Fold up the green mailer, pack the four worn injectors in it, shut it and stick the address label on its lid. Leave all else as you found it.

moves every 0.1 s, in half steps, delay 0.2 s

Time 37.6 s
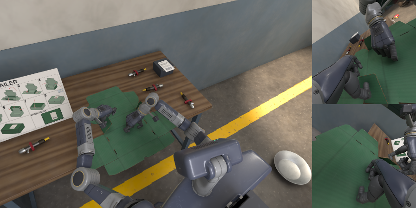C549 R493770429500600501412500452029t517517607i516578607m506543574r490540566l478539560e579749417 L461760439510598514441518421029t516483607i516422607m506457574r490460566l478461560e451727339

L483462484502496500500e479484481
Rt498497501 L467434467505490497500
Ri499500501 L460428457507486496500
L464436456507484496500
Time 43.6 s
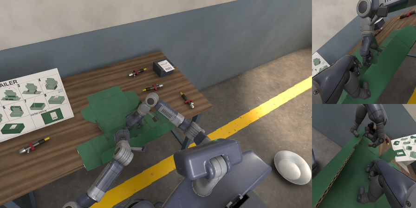C549 R493770429499600501412500452030t515516607i516579607m506543574r490540566l478539560e579749417 L485755398497595531510531405028t514482606i516422607m506457574r490460566l478461560e441745301

Rt502497500 L431516433502480501500t501501500e520526392
L425516441502474500500t502501500e528522400
L432516452502476500500
L447512462502482501500
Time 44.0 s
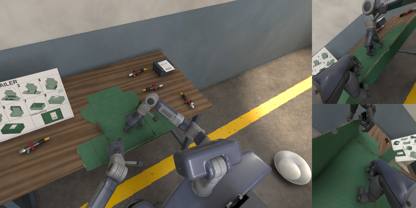C549 R493770429499600501412500452030t515516607i516579608m506543574r490540566l478539560e579749417 L474757382493594532519533408029t515484607i516422607m506457574r490460566l478461560e445750278

L472506478500490502500
L492502494498496500500
hold
Ri500499501
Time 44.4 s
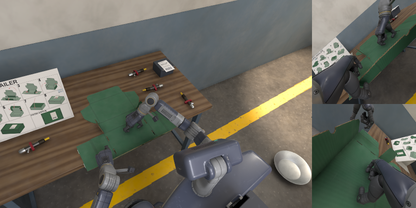C549 R493770429499600501412500452031t515515607i516578608m506543574r490540566l478539560e579749417 L464759375489594533529534411030t516484607i516422607m506457574r490460566l478461560e449752269

Rt502498500
L499500502500502500500
L492498517498510500500
Ri500499500 L485496531498518500500
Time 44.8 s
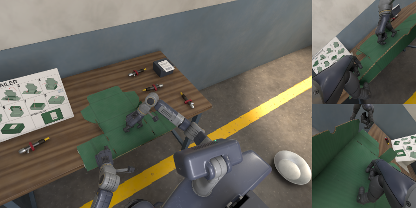C549 R493770429499600501412500452030t516515607i516578608m506543574r490540566l478539560e579749417 L464759375490594532529534411030t516484607i516422607m506457574r490460566l478461560e449752269

L487492536496528499500
L489490538494534500500
Rt502498500 L495492536496536499500
L499494537496536499500
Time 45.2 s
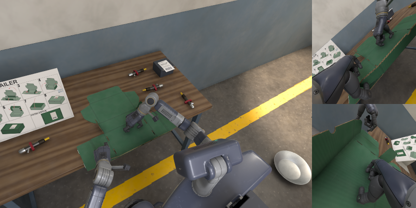C549 R493770430500600501412500452030t516516607i516578607m506543574r490540566l478539560e579749417 L461758382495595530514531406030t516484607i516422607m506457574r490460566l478461560e442743273

Ri500499501 L505494536496536499500t499500500e474458534
L509496535494536500500e477464539
L512496532494536501500
L516498531496536501500
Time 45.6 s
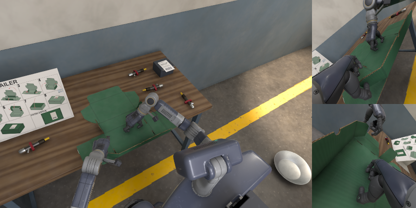C549 R493770430500600501412500452030t516516607i516578607m506543574r490540566l478539560e579749417 L462757389503596527487527405030t516484607i516422607m506457574r490460566l478461560e436734280

Ri500500501 L522502527496536501500
L525504526494536501500
Rt502499500 L531508525493536504500t500499500
L536510526495536503500
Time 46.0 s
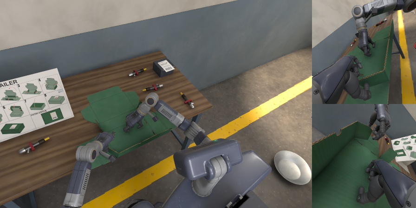C549 R493770430500600501412500452030t516516607i516577607m506543574r490540566l478539560e579749417 L466757396509597521461523411030t515484607i516422607m506457574r490460566l478461560e435733291

L544514526495536505500
L552518524493534506500e506490564
L560518517491532506500e507486560
L568522507492528508500e510490553
